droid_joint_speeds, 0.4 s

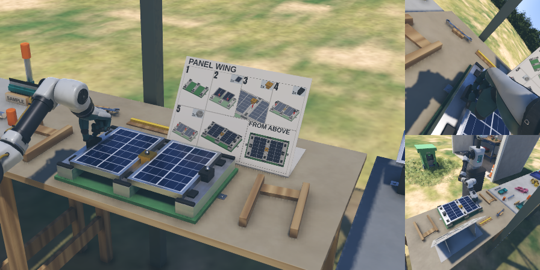R joints 29 32 92 35 -82 -4, 557 -403 72, -1 0 -100, 99 11 -1, 1, tips 18 35 105, 18 59 108, 6 43 66, -9 40 58, -21 40 53. Torso joints 340. Base. Camera -516 -1292 811, 80 39 -47, 44 -90 2

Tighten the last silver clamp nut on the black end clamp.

[0.17, -0.64, -0.23, -1.75, -0.37, 1.63, 1.00, 0.000, 0.000, 0.000, 0.000, 0.000, 0.000, 0.000, 0.003, -0.004, -0.002, 0.002, -0.002, 0.000, 0.000, 0.000, 0.000, 0.000, 0.000, 0.000]
